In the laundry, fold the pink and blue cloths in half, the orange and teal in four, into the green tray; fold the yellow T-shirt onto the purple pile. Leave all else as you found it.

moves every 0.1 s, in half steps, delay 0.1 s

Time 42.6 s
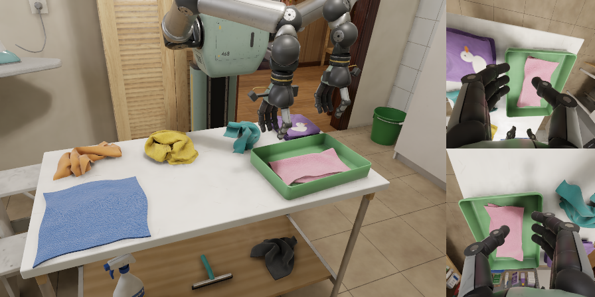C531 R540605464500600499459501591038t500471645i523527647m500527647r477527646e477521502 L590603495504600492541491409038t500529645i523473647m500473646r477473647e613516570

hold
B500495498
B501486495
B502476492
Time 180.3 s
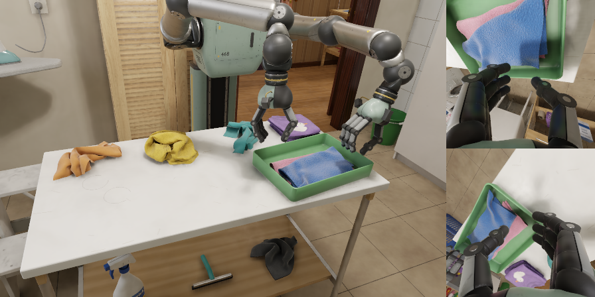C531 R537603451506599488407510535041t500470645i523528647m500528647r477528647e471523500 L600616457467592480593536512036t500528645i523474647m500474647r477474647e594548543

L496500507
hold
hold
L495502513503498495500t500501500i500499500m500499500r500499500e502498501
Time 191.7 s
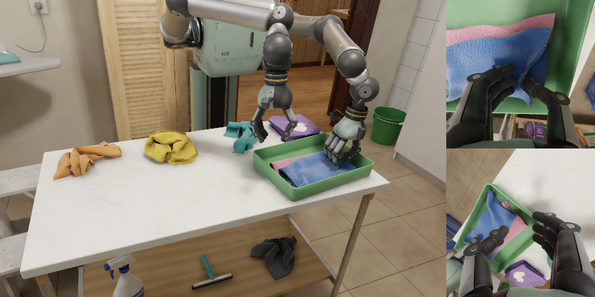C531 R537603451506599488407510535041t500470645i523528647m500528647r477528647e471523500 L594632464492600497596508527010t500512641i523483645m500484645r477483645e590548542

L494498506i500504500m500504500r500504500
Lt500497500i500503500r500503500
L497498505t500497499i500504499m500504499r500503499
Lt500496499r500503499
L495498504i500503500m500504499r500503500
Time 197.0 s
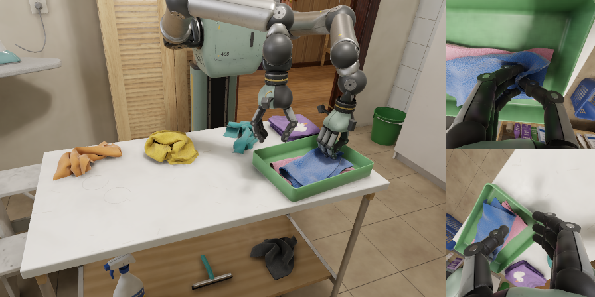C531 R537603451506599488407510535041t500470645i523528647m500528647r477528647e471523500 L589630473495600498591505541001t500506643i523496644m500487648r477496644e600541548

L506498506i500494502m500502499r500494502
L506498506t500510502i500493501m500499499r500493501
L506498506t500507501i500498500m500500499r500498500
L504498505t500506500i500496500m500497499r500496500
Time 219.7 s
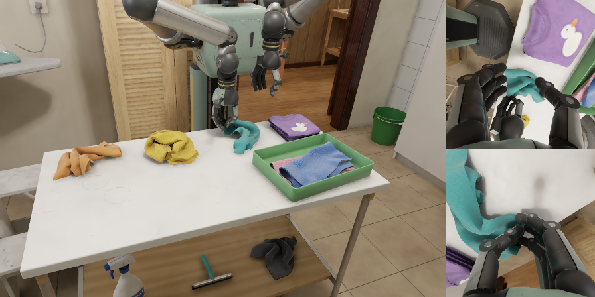C531 R504630518500600500404500528000t500496643i523500644m500513648r477500643e441526498 L542603539500600500556500417049t500534645i523467647m500468646r477468647e604503573

R485486490500512500500
R475480482500518500500
R468474476500522500500
R467472473500524500500 L499498502
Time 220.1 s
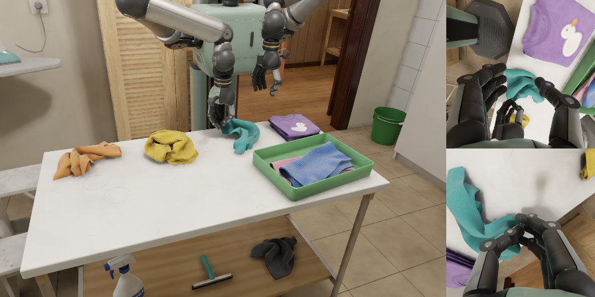C531 R500626514500600500408500538000t500496643i523500644m500513648r477500643e436525499 L542603539500600500556500417049t500534645i523467647m500468646r477468647e604503573

R469470470499524502500
R470470471499524502500
R470470471499524502500
R471470469499526502500
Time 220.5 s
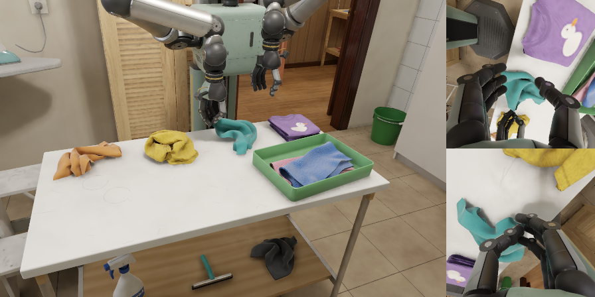C531 R493620507500600500416500554000t500496643i523500644m500513648r477500643e425524503 L542603539500600500556500417049t500534645i523467647m500468646r477468647e604503573

R474470468500528500500
R475470466500526500500e472494519
R475468466499526502500e480482521
R477468467497526501500e486476522
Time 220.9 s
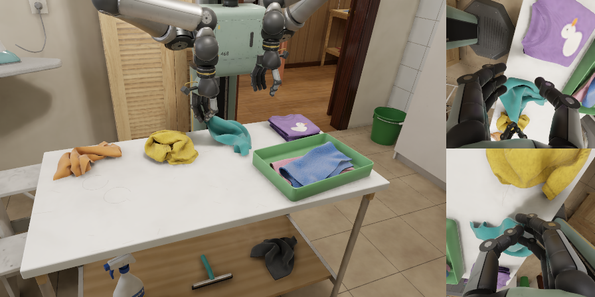C531 R487614500500600501429500570000t500497643i523500644m500513648r477500643e417524507 L542603539500600500556500417049t500534645i523467647m500468646r477468647e604503573

R480468466497526501500e488482518
R486474472500522500500
R490482481500516500500
R494488490499508502500
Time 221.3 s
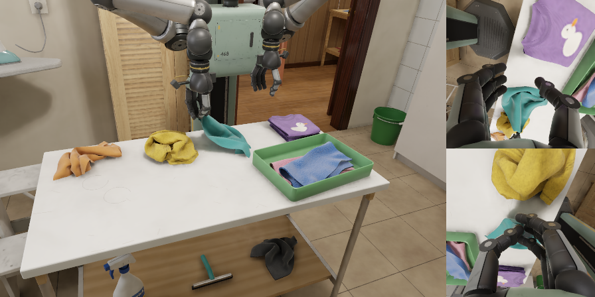C531 R482608493501600500443500582000t500497643i523500644m500513648r477500643e413521511 L542603539500600500556500417049t500534645i523467647m500468646r477468647e604504574

hold
hold
hold
hold
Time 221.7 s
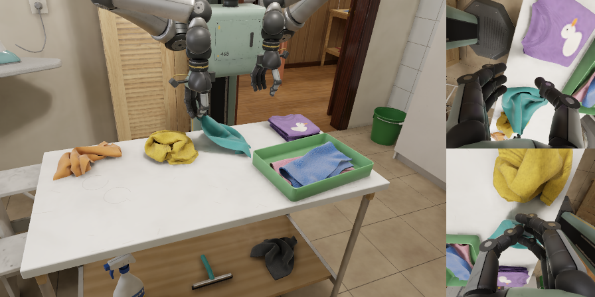C531 R482607492500600500444500583000t500497643i523500644m500514649r477500643e413521512 L542602539500600500556500417049t500534645i523467647m500468646r477468647e604503574

hold
hold
hold
hold
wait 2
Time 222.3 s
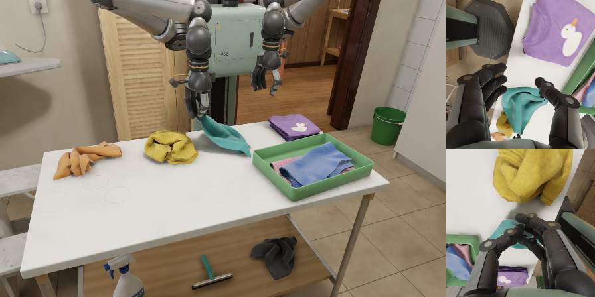C531 R482607492500600500444500583000t500497643i523500644m500514649r477500643e413521512 L542602539500600500556500417049t500534645i523467647m500468646r477468647e604503574

hold
hold
hold
hold
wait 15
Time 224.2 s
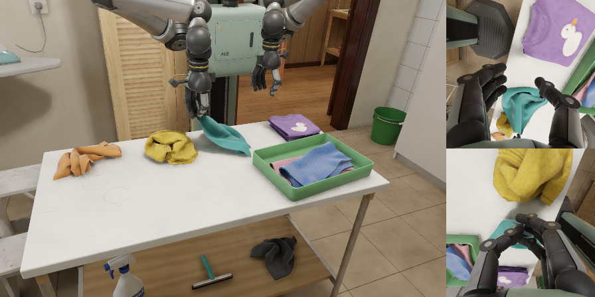C531 R482607492500600500444500583000t500497643i523500644m500514649r477500643e413521512 L542603539500600500556500417049t500534645i523467647m500468646r477468647e604503574

hold
hold
hold
hold
hold
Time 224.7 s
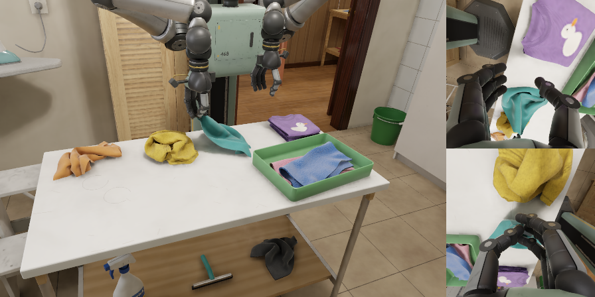C531 R482607492500600500444500583000t500497643i523500644m500514649r477500643e413521512 L542603539500600500556500417049t500534645i523467647m500468646r477468647e604503574

hold
hold
hold
hold
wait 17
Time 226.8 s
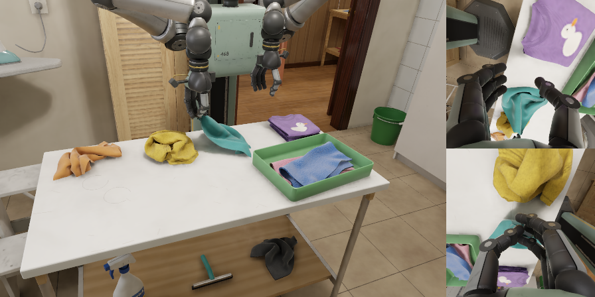C531 R482607492500600500444500583000t500497642i523500644m500514649r477500643e413521512 L542603539500600500556500417049t500534645i523467647m500468646r477468647e604503574

hold
hold
R506486501498500499500
R513472500496502498500e509476509
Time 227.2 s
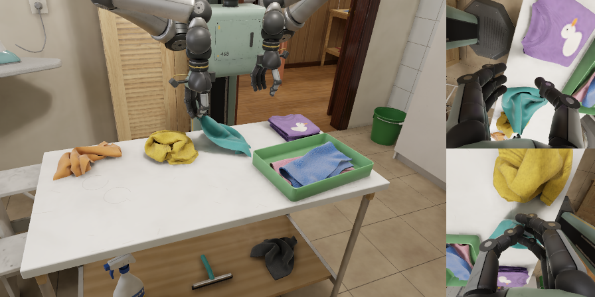C531 R482607492500600500444500583000t500497642i523500644m500514649r477500643e413521512 L542603539500600500556500417049t500534645i523467647m500468646r477468647e604503574

R520456497493502496500e512458520
R524444497490502497500
R527440496490502497500
R528440495491502495500
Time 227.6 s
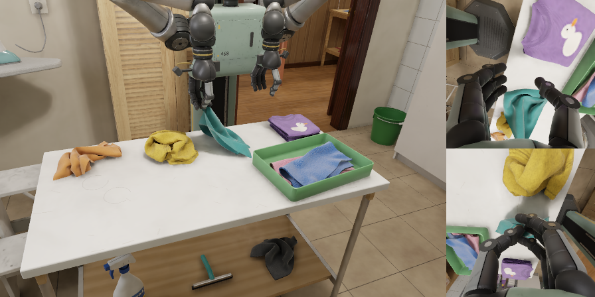C531 R486597491502600494446506584000t500497642i523500644m500514649r477500643e415514515 L542602539500600500556500417049t500534645i523467647m500468646r477468647e604503573

R528440495491502495500
R528442495491504495500
R528442495488504493500e516472517
R528440495483502493500
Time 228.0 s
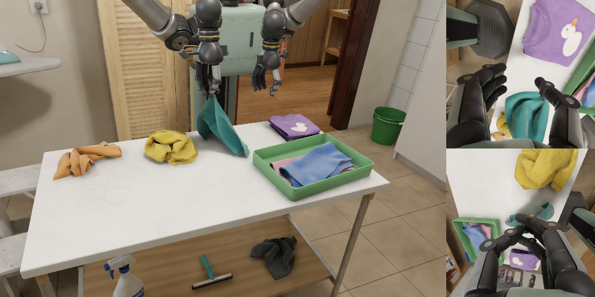C531 R492584489506599487448514584000t500497642i523500644m500514649r477500643e418508518 L542603539500600500556500417049t500534645i523467647m500468646r477468647e604503573

R527440496481502492500
R528442495482502491500
R529442493482502491500
R529442493481504490500
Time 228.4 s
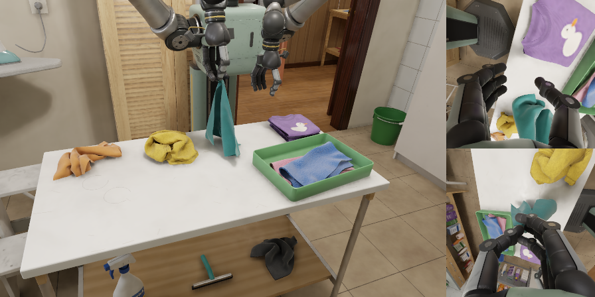C531 R499571487512596474451529582000t500497642i523500644m500514649r477500643e419503522 L542602539500600500556500417049t500534645i523467647m500468646r477468647e604503573

R528442495481504490500e507478522
R525446495481502492500
R521454495483502493500
R516466495488502493500
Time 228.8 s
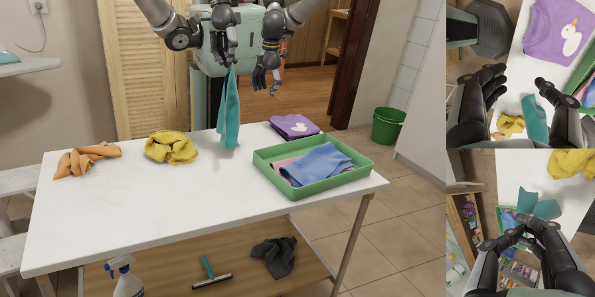C531 R504559485517590460455543578000t500497642i523500644m500514649r477500643e420499527 L542602539500600500556500417049t500534645i523467647m500468646r477468647e604503573

R508484498
hold
R501498503
hold
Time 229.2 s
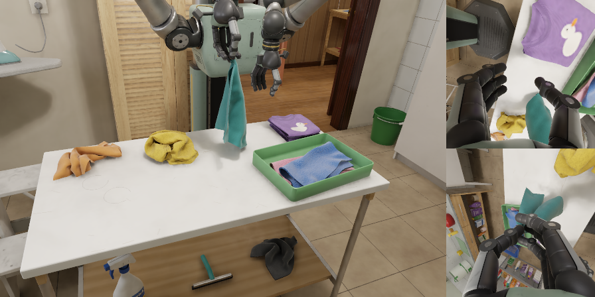C531 R506556484519588457456547577000t500497642i523500644m500514649r477500643e421498528 L542603539500600500556500417049t500534645i523467647m500468646r477468647e604503573

hold
hold
hold
hold
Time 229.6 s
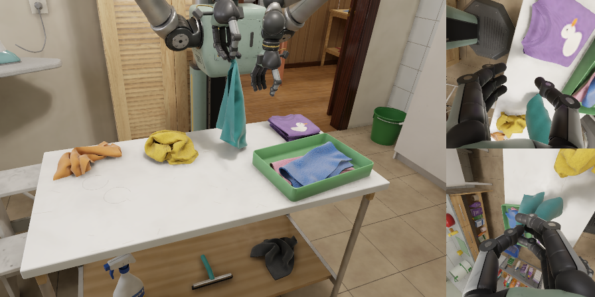C531 R506556484519588457456547577000t500497642i523500644m500514649r477500643e421497528 L542602539500600500556500417049t500534645i523467647m500468646r477468647e604503573

hold
hold
hold
hold
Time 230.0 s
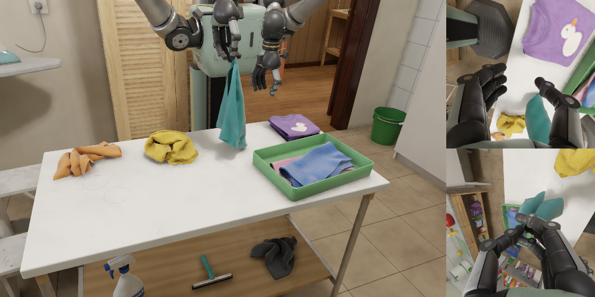C531 R506556484519588457456547577000t500497642i523500644m500514649r477500643e421497528 L542603539500600500556500417049t500534645i523467647m500468646r477468647e604503573

hold
hold
hold
hold
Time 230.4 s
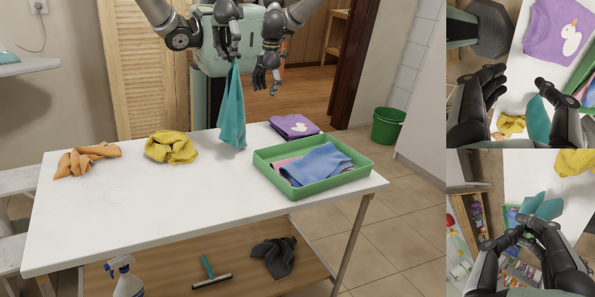C531 R506556484519588457456547577000t500497642i523500644m500514649r477500643e421498528 L542603539500600500556500417049t500534645i523467647m500468646r477468647e604503573

hold
hold
hold
hold
hold
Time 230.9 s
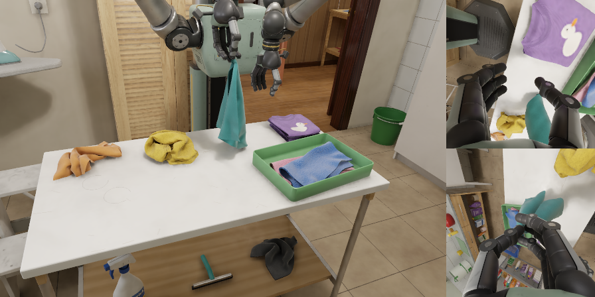C531 R506556484519588457456547577000t500497642i523500644m500514649r477500643e421498528 L542603539500600500556500417049t500534645i523467647m500468646r477468647e604503573

hold
hold
hold
hold
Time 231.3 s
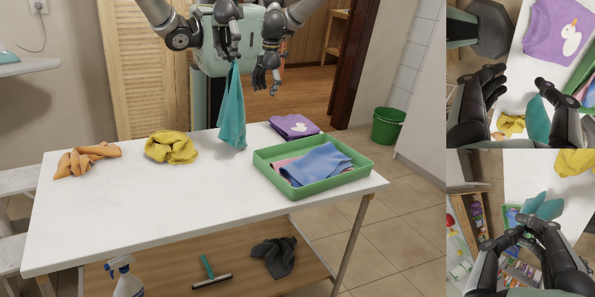C531 R506556484519588457456547577000t500497642i523500644m500514649r477500643e421498528 L542603539500600500556500417049t500534645i523467647m500468646r477468647e604503573

hold
hold
hold
hold
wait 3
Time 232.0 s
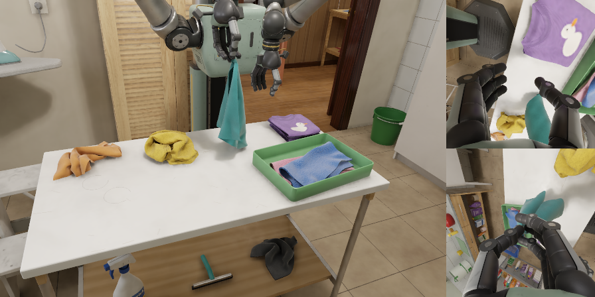C531 R506556484519588457456547577000t500497642i523500644m500514649r477500643e421498528 L542603539500600500556500417049t500534645i523467647m500468646r477468647e604503573

hold
hold
hold
hold
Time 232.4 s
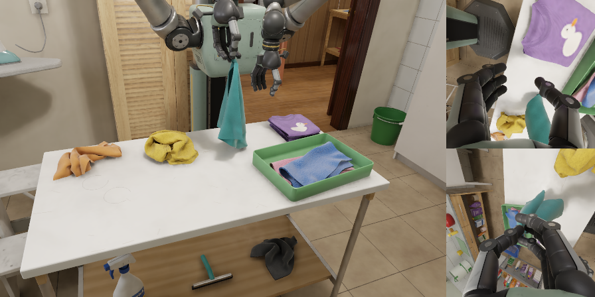C531 R506556484519588457456547577000t500497642i523500644m500514649r477500643e421498528 L542603539500600500556500417049t500534645i523467647m500468646r477468647e604503573

hold
hold
hold
hold
